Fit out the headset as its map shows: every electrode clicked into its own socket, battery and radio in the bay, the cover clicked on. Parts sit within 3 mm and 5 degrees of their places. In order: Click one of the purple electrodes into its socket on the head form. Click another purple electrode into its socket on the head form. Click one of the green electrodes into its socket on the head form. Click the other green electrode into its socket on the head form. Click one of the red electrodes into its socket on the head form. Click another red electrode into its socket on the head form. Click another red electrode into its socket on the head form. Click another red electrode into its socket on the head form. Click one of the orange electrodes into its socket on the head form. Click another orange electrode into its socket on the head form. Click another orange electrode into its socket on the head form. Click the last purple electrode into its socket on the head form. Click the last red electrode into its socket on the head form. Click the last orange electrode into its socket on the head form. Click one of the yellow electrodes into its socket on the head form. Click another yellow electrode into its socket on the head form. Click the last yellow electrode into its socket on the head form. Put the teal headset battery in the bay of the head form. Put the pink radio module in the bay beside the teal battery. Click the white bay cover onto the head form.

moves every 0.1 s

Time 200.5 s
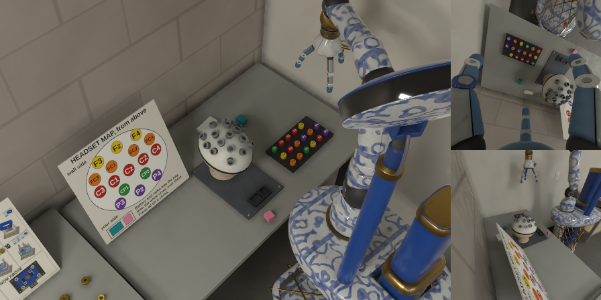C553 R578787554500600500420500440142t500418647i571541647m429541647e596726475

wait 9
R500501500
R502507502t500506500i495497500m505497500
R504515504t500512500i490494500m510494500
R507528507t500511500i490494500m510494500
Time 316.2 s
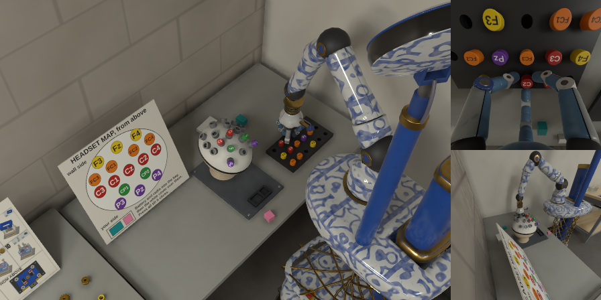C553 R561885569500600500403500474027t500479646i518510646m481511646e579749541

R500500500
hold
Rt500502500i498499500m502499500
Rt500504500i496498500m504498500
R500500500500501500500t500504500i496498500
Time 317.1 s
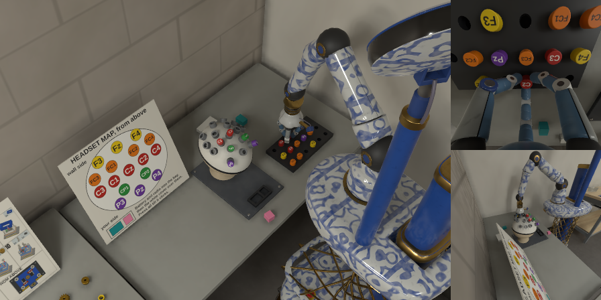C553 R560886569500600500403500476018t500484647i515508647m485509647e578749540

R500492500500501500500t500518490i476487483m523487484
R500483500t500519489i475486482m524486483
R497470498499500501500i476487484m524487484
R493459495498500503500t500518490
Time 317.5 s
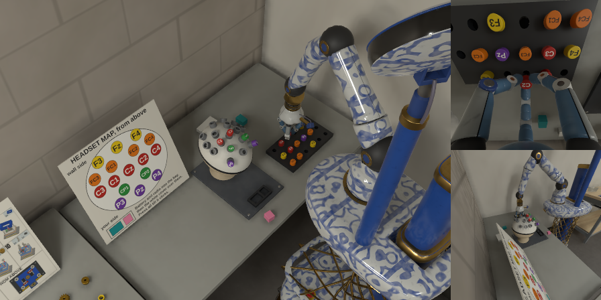C553 R560878568499600500403499477014t500486645i513507646m486508645e581743537

R484456489497500506500i476487483e518471480
R475457483496499509500
R470460479496499510500
R469461478495499511500
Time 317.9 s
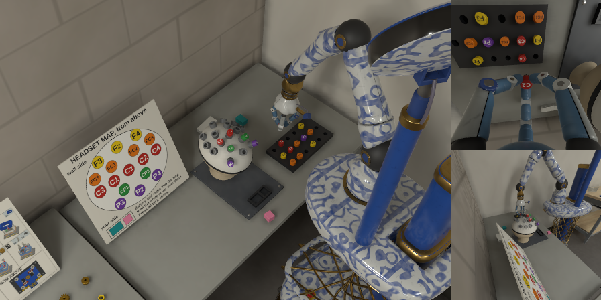C553 R550859562488599496404487477014t500486645i513507645m486508645e589732528

R469462477495499511500
R468462477495499511500
R467463477495499511500
R466464477495499510500
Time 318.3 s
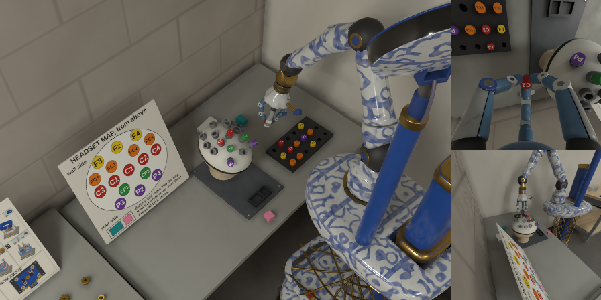C553 R536842551473596490407471476014t500486645i513507645m486508645e595725520

R464466477495499510500
R463469478496499510500
R468476480496499509500
R473484484496499508500
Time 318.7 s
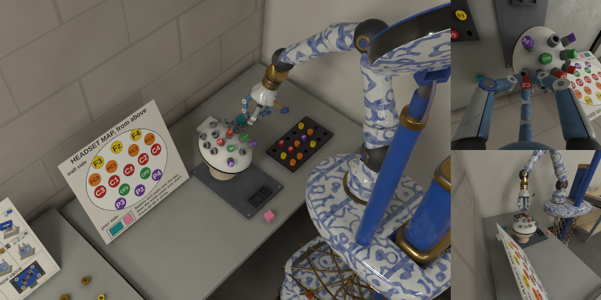C553 R520829542461591484412458477014t500486645i513507645m486508645e596721515

R482494490
R490502495499500503500
hold
hold
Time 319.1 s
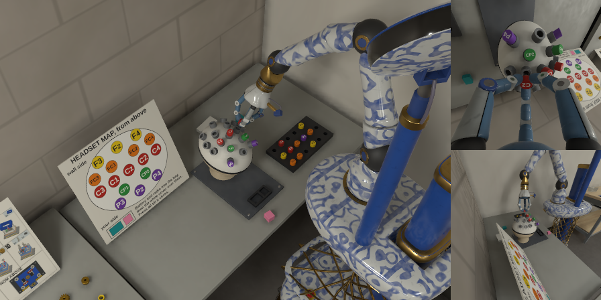C553 R515828539456588482414453477014t500486645i513507645m486508645e595722516

hold
R500500500
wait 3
R500500500
R499502500
R499503500
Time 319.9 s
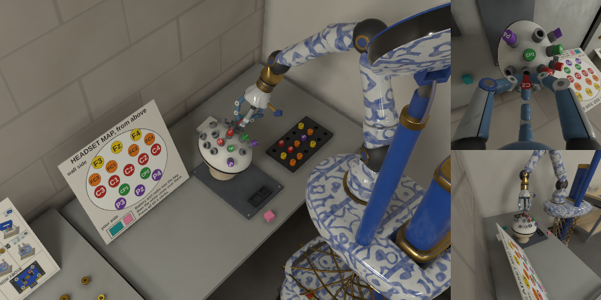C553 R515829539456588482415453478014t500486645i513507645m486508645e595722517

R498503499
R498504499
R498505499
R498504499
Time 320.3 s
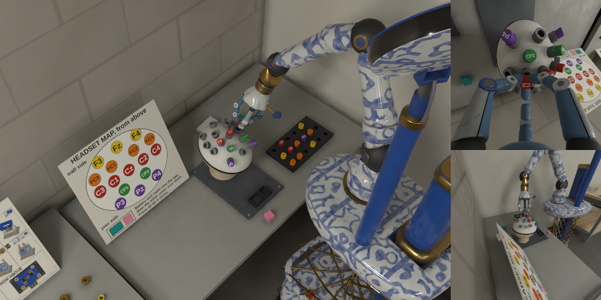C553 R514831539456588482415453478014t500486645i513507645m486508645e594723518

R498504499
R498504499
R498504499
R498504499
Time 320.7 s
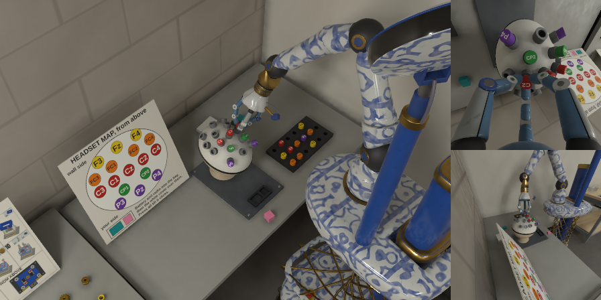C553 R513833538456588482415453478014t500486645i513507645m486508645e593724519

R498504499
R498504499
R498505499
R497506498
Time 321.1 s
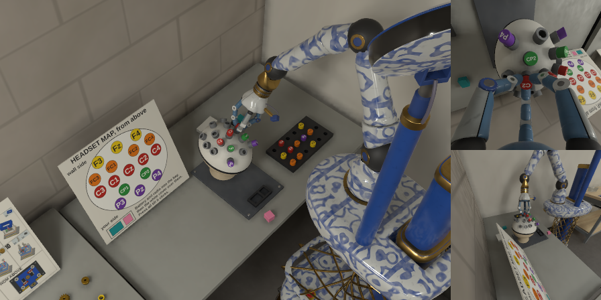C553 R512834538456588482415453478014t500486645i513507645m486508645e593725520

R496508498
R496509498
R499500500
hold
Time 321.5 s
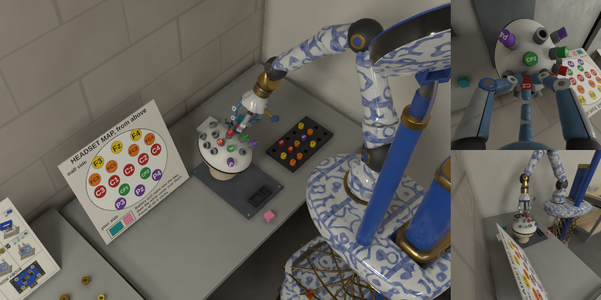C553 R512834538456588482415453478014t500486645i514507645m486508645e593725520

hold
hold
R499501499
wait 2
R500499499
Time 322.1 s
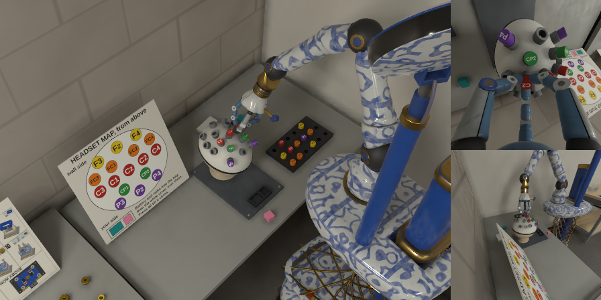C553 R512834538456588482415453478014t500486645i514507645m486508645e593725520

R501498500
hold
hold
R501499499499500500500t500511495i485492492m515492492
R501499499499501500500t500502499i497498499m503498499
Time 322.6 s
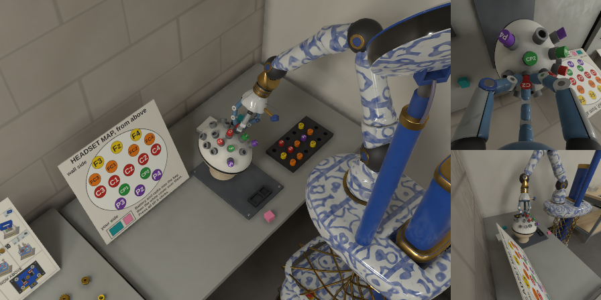C553 R512833538456588482415453478015t500485645i514507645m486508645e593725520

Rt500499500i501500500m499500500
R501498500499501500500t500499500i501501500m499500500
R503494501t500498499i501501499m499501499
R506489503i501501499
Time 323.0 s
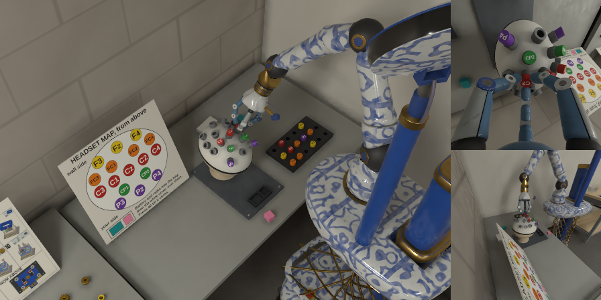C553 R513832538456588482414453480020t500483645i515508645m484509646e594724519

R512489505501500498500
R518493509502500495500t500498501i502501501
R526506514503500493500t500497501i502501501m498501501
R531521517504500491500t500497501i502501501
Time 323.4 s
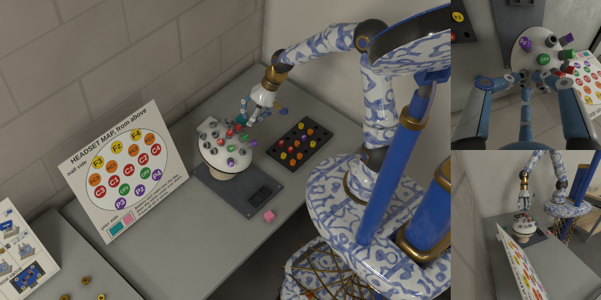C553 R523832543463592485411460478023t500480645i517510646m483510646e596722516

R530532517504499490500t500498501i502501501
R526538516504499490500
R524542515504500490500t500499501
R523543514505500490500
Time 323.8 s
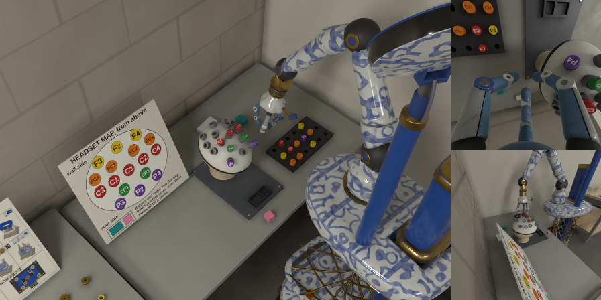C553 R535849550477597489406475476026t500478647i519510647m482510646e592727522

R522543514505499490500
R522542514505499490500
R524541515505500490500
R525538515505500490500
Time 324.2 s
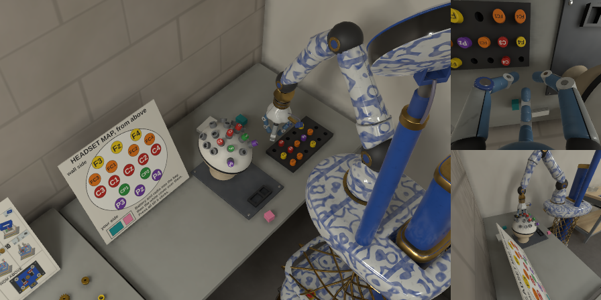C553 R546868557491599495404490474027t500478647i519510647m482510646e583735530

R524533515504500491500
R520526512504500493500
R512519508503500496500
R505513503502500498500
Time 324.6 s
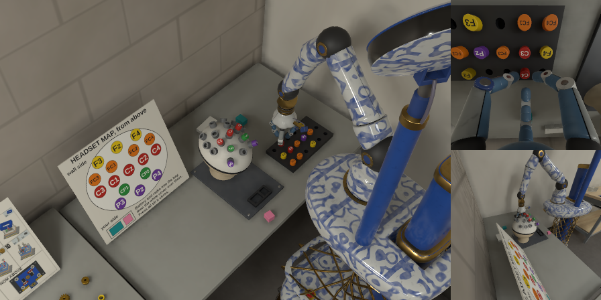C553 R553878561499600499404499474027t500478647i519510647m482510646e577742534

hold
R500501500
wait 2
R500500500
hold
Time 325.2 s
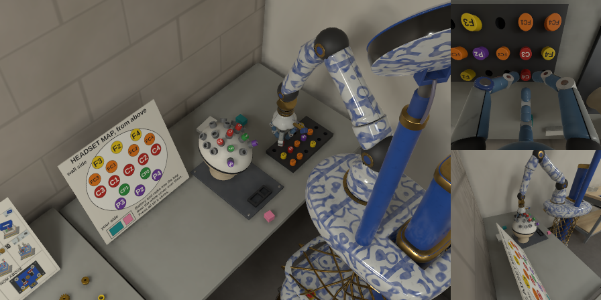C553 R553879561500600500404500474027t500478647i519510647m482510646e575744534

hold
R500506500
R500512501
R500514501
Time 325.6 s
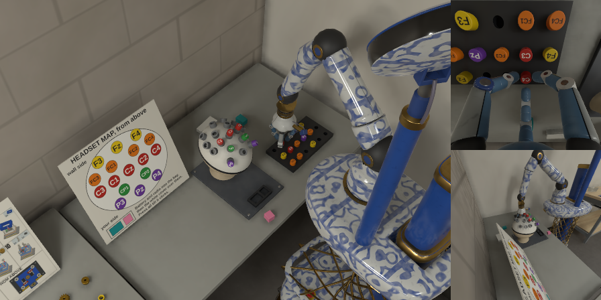C553 R553883562500600500404500474027t500478647i519510647m482510646e575746535

R500513500
hold
R500502500
hold
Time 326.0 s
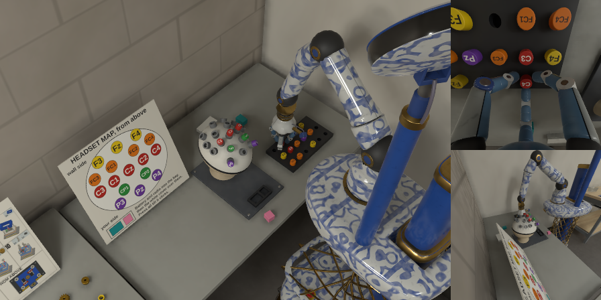C553 R553886561500600500404500474027t500478647i519510647m482510646e573748537

hold
Rt500503500i497499500m501499501
R500499500500501500500t500505500i496498500m503498501
Rt500505500i495498500m504498500
R500500500t500505500i495497500m505497500
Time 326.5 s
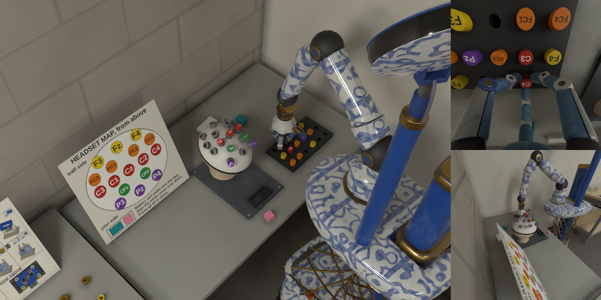C553 R553885561500600500403500475019t500483647i515509647m484509647e573748537

Rt500503499i496498498m505497498
Rt500511494i486492492m514492492
R500499500t500518489i478487484m523487484
R500493500t500519489i476486483m524486483
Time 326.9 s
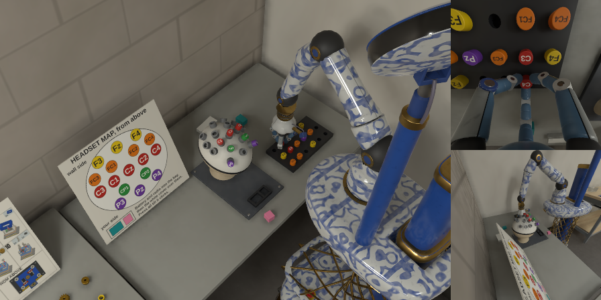C553 R553885561500600500403500475015t500485646i513508646m486508646e573748537

R500484500i476486483m524486483
R499472500498500503500
R498464499495500506500
R495462498492500511500
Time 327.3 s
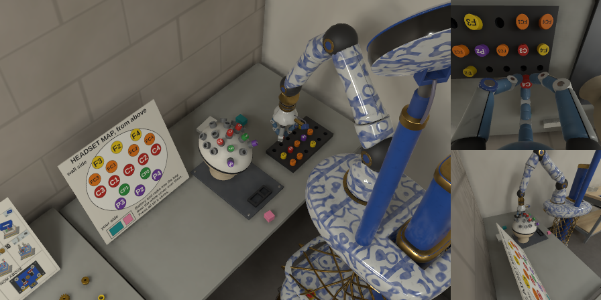C553 R552872561493600495404492475014t500485646i513508646m486507646e581740535

R490463497489500514500
R486465496488500515500e542491506
R483466495489500515500
R480466493488500516500
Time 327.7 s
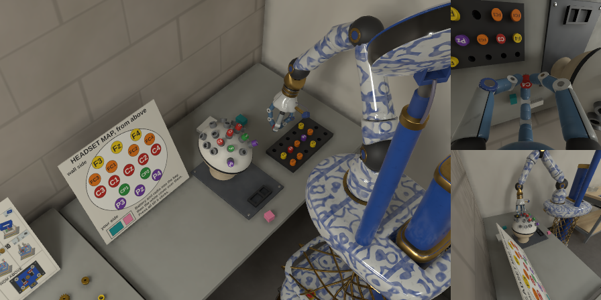C553 R545857558472594481408468478014t500485646i513508646m486507646e599735536

R478467492488500516500m525488483
R476468492488499516500
R475469491488499516500
R473472491489500516500
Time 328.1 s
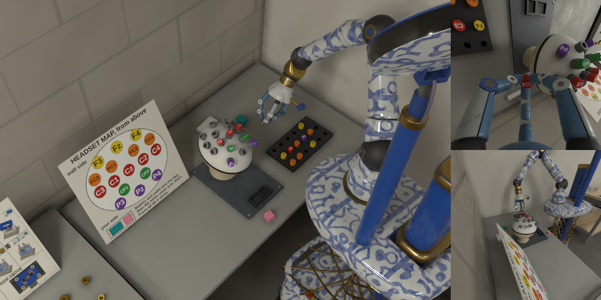C553 R534842554453581466418445484014t500485646i513508646m486507646e609736538

R472475490489500516500
R474483489490500515500
R478492489491500512500
R485500491494500508500
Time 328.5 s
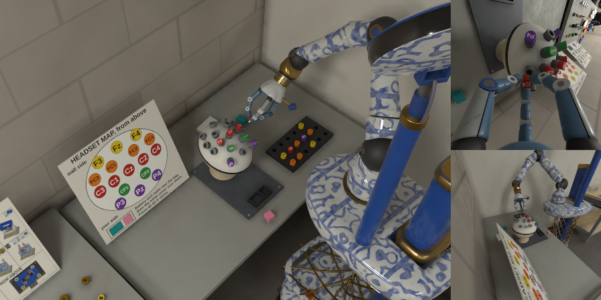C553 R524836549439566456430430492014t500485646i513508646m486507646e614742543

R490504494497500504500
R495503497
R499501499499501501500
hold
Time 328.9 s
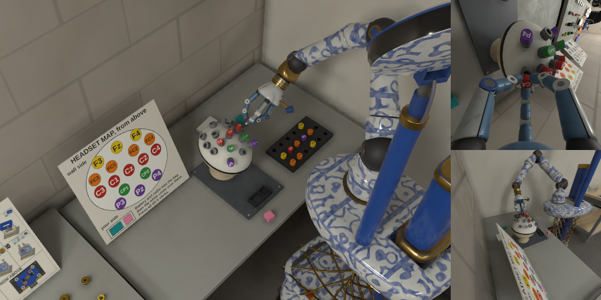C553 R522837548437563455431427494014t500485646i513508646m486507646e614745546

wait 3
R500500500
hold
Ri476485483m525489484
hold
hold
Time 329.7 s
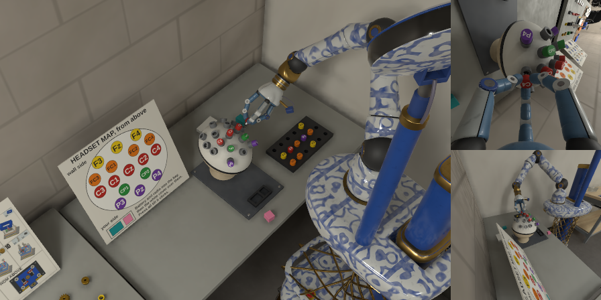C553 R522837548437563455431427494014t500485646i514508646m487507646e615745546

R499501500500499500500
R497502499
R496502499
R497502498
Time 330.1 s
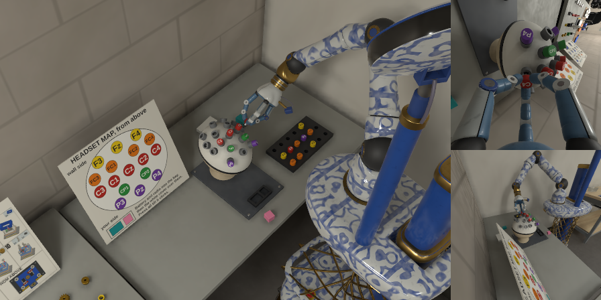C553 R521838548437563455432427493014t500485646i514508646m487507646e614746547

R497503498
R497503498
R497503498
R497503497
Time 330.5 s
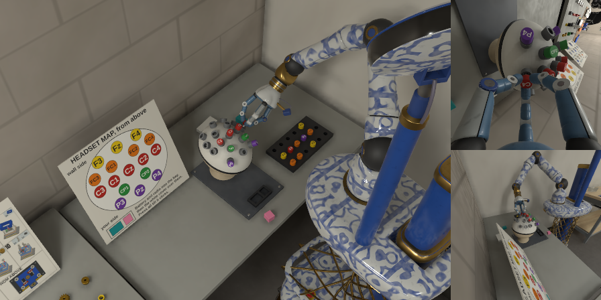C553 R519839547437563455432427493014t500485646i514507646m487507646e613747547

R497503497
R497503497
R497503497
R496503497
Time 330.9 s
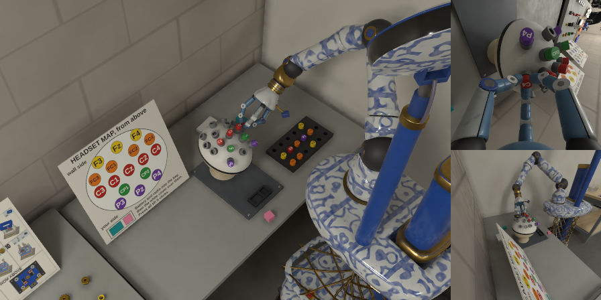C553 R518840546437563455432427493014t500486645i514508646m487508646e612747548

R495505496
R494506496
R493507495
R499500500t500518490i475486484m524486484
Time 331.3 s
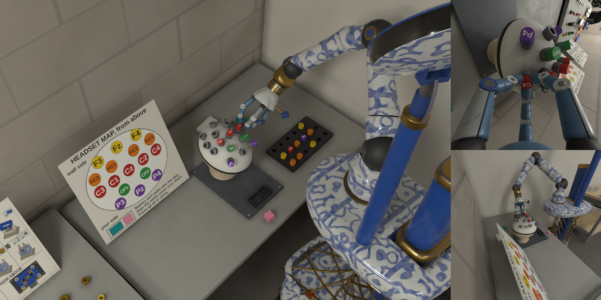C553 R518841546437563455432427493014t500486645i514508645m487508645e612748548

hold
hold
R498501498
R498501498
hold
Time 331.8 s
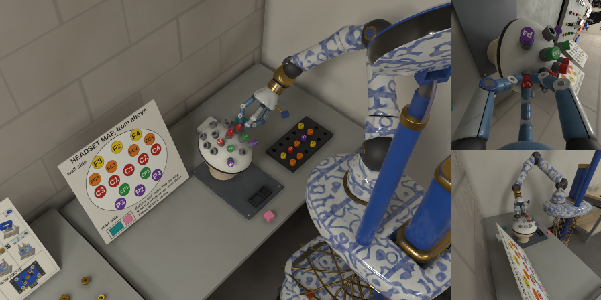C553 R518840546437563455432427493014t500486645i514508646m487507645e612748548

hold
R499500499
R500499499
hold
R500499499
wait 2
R500499499499500500500t500510495i487493493m513493493
Rt500501500i499500500m501500500
R500500500499501499500t500499500i501501500m500501500
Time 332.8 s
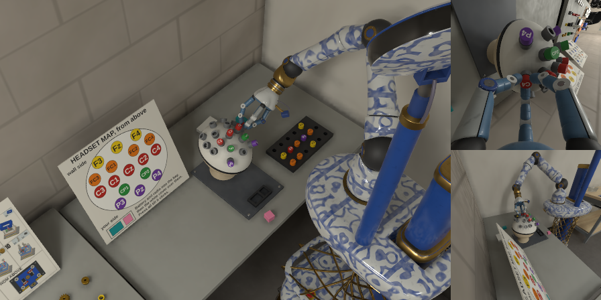C553 R518840546437563454431427494017t500484646i514508646m485508646e612748548

R501499500t500499500i501501500m499501500
R505495503t500498499i501501499m499501499
R510491507500500499500t500498499i502501499m498501499
R520489510504498496500i502501500
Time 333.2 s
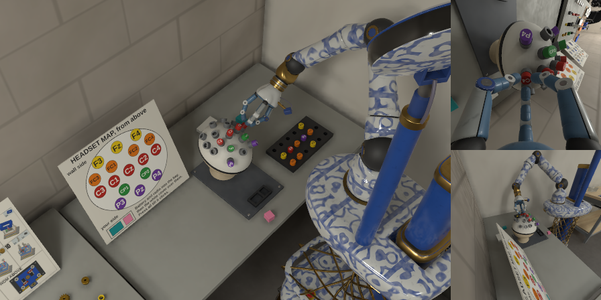C553 R521838548438565455430429494021t500482645i516509645m484509645e613746547

R528491511509495492500t500498501i502501501m498501501
R533502507512494489500t500498501i502501501
R535514503512493488500t500498501m499501501
R536523499512493488500
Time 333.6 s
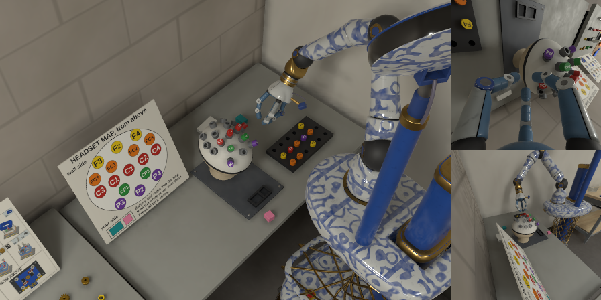C553 R536841551454580462421443476025t500479646i518510646m482510646e613736539

R535529496513493487500t500499500
R533531494513493487500t500499500m499501500
R532533494513493487500
R532534493513492487500
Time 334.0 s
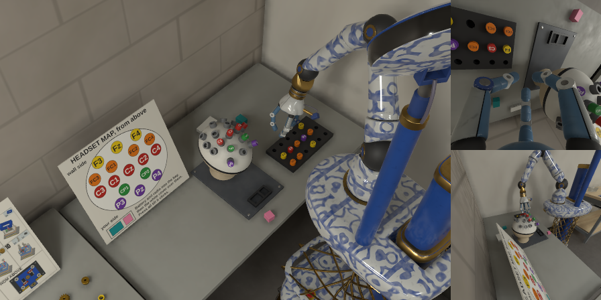C553 R552856549473593475416464459027t500478646i518510646m481511647e608733535

R531534492513493487500
R530535493514493487500
R529534493514493487500
R525531494512494489500
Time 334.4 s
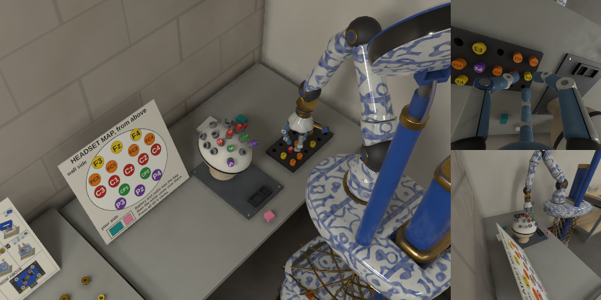C553 R565871546491599491417488446027t500478646i518510646m481511647e596733533

R519527496510495490500
R511521498507496493500
R504514499505498496500
R502507499
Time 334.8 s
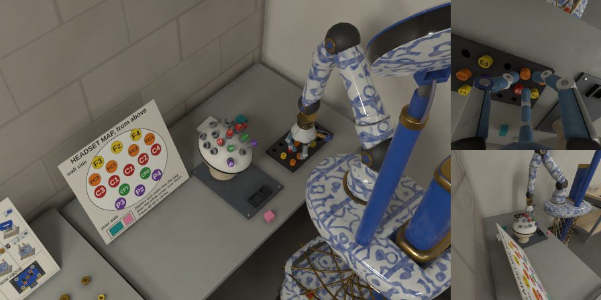C553 R569879545499600499419499442027t500478646i518510646m481511647e582737532

hold
hold
hold
R500500500
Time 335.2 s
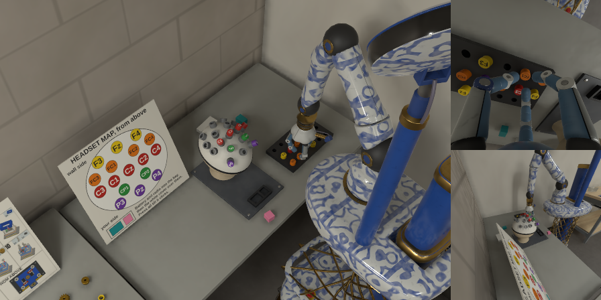C553 R569879545500600500418500442027t500478646i518510646m481511647e580738531

hold
hold
R500506500
R500512501
R500514501
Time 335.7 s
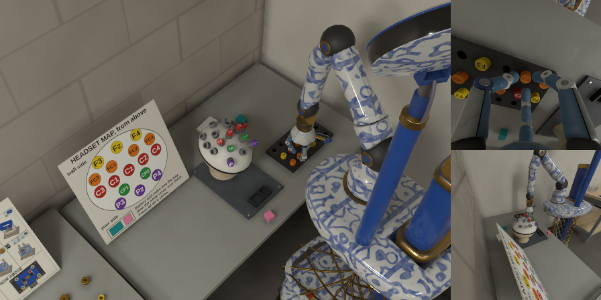C553 R569882546500600500419500442027t500478646i518510646m481511647e579740533

R501513500
R501508500
hold
hold
Rt500502500i498499500m502499500
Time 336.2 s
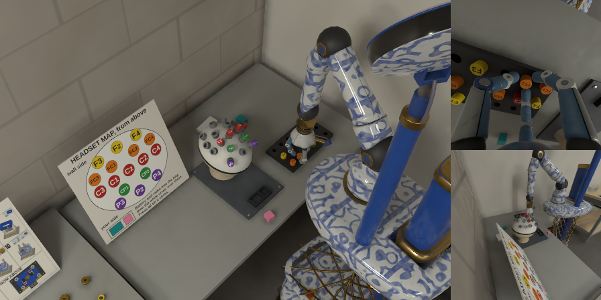C553 R569886546500600500418500442027t500478646i518510646m481511647e577743535

R500500500500501500500t500505500i496498500m504497500
hold
Rt500505500i496498500m504497500
Rt500505500i496498500m505498500
Rt500504498i495497497m505497497
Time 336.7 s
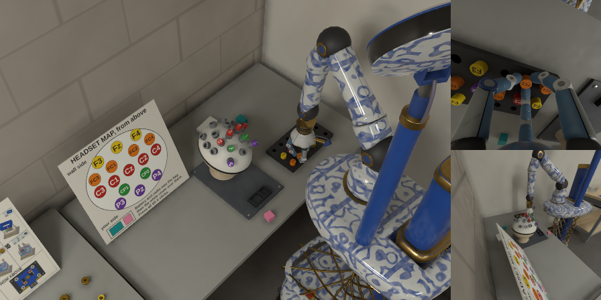C553 R569886546500600500418500443018t500484647i515508647m485509647e577743535

Rt500511494i485492491m515491491
Rt500518489i477487484m523486484
R500499500500499500500t500519489i476486484m524486483
R500499500500498500500i476486483m525486483
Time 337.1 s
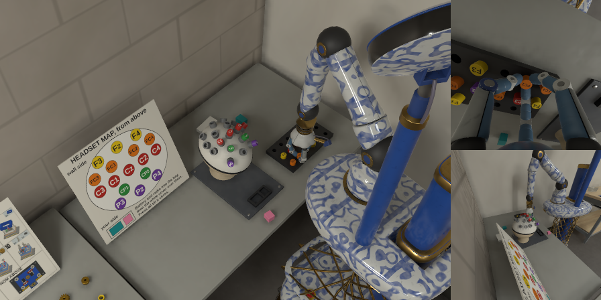C553 R569886546500600500418500442015t500485646i513508646m486508646e577743535

R500499500
R500493500500499500500
R499484500
R496471499500501499500
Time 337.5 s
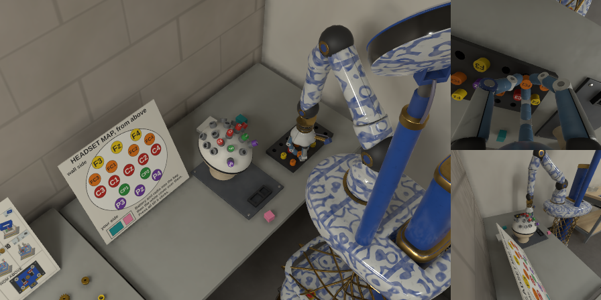C553 R569882546500600500419500441014t500485646i513508645m486508646e579740533

R492460498501502498500
R482456495502503498500
R472457493502504497500
R466459492502504496500
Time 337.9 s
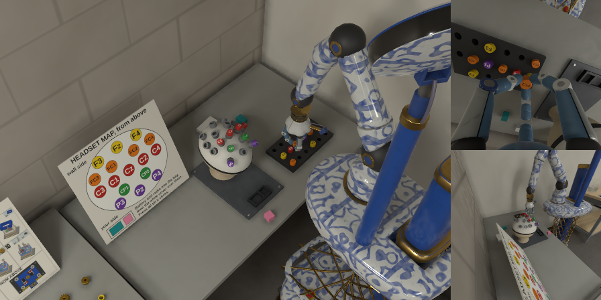C553 R562864544503600503417504445014t500485646i513508645m486508646e582727517

R464460491503504496500
R462461490503505496500
R461462490502505496500
R460463491502505496500
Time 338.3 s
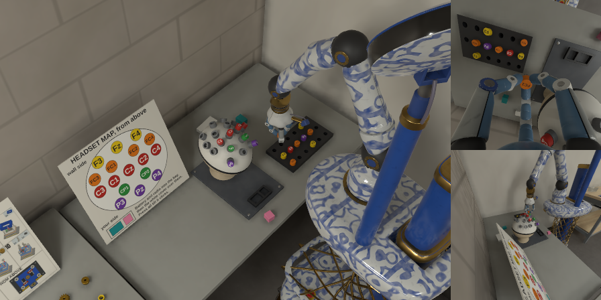C553 R546847540510599507414512451014t500485646i513508645m486508646e580722504

R459464491503505496500
R458466490503505496500
R457468490503505496500
R455470491503505496500
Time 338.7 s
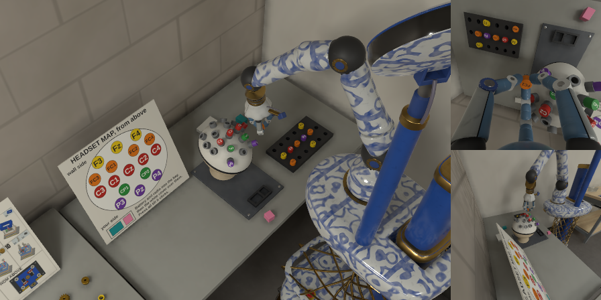C553 R528831536516598510411519458014t500485646i513508645m486508646e576722499

R453472490504505496500
R451477489504506496500e468517494
R449482489504506496500
R447490490504506495500
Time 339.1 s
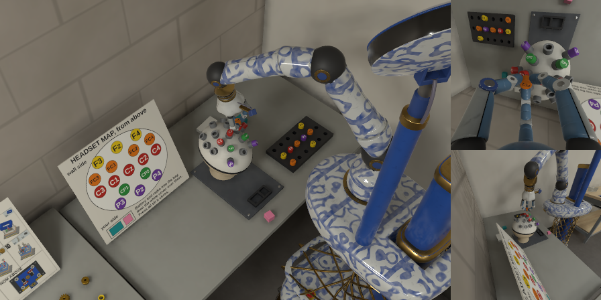C553 R507820532524596514409527467014t500485646i513508645m486508646e563729497

R448498491504505495500
R456509492504504496500
R468516494503504498500i477485484
R484517498502503499500
